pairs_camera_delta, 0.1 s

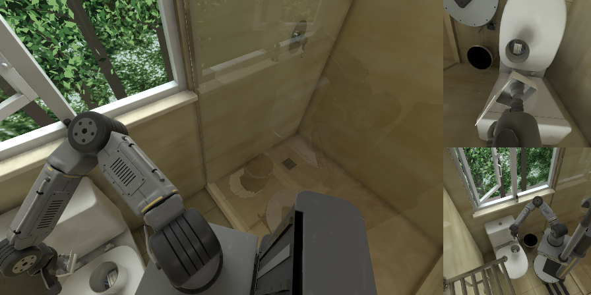R -495 383 634, 0 62 78, -53 66 -53, 0. Camera 1121, 0 -62 -78

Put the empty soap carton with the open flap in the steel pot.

position x=+0 y=+3 z=+4
